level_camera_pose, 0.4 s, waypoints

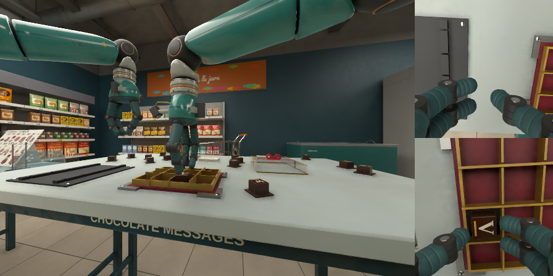R -53 57 306, -2 100 3, 21 -3 98, 29, tips 0 -23 145, 12 24 146, -12 23 146. L -252 -23 421, -1 100 0, 98 1 -22, 13, tips 0 15 145, 12 -15 146, -12 -15 147. Base. Head 20 0. Camera 109, 0 0 100, 100 0 0
R487514326498600503521497598029t500500500i500500500m500500500 L437494355499600500598501478013t500500500i500500500m500500500 B500500500 E500500

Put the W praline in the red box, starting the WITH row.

R495502328499600503520498598032t500498500i500499500m500499500 L440495354499600500598501478034t500512500i500489500m500489500
